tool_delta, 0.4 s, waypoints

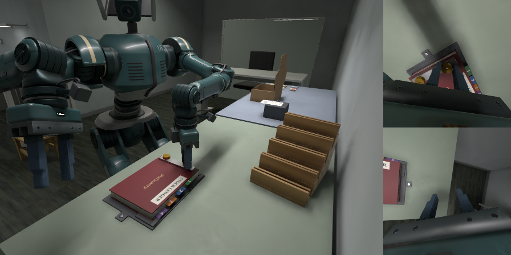R -234 226 306, 15 90 -42, -17 -39 -90, 46. L -11 354 563, 1 100 0, 26 0 -97, 28. Base. Camera 410, 1 39 92, 100 -1 0

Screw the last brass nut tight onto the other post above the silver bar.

R500500500 L500500500500500496500 B500500500
